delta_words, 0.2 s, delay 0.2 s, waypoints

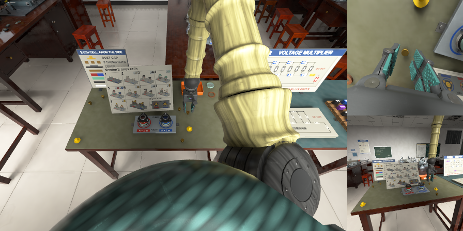R 97 781 635, 0 100 -1, -100 0 -1, 36. Base. Head -38 54. Camera 833, 0 81 59, 100 0 0

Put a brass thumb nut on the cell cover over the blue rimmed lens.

R right 1 down 36 away 1 ccw 1 B500500500
